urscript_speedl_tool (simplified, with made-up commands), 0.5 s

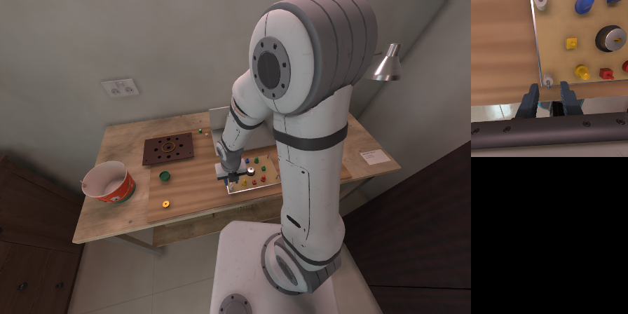R -17 639 337, 0 100 0, 97 0 23, 32. Base. Head 5 54. Camera 1543, 0 81 59, 100 0 0

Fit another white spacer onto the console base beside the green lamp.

speedl(in_tool([0.041, 0.122, -0.154, 0.00, 0.00, 0.00]), a=5)
rq_move(181)
set_base([0.000, 0.000, 0.000])
set_head([0.00, 0.00])
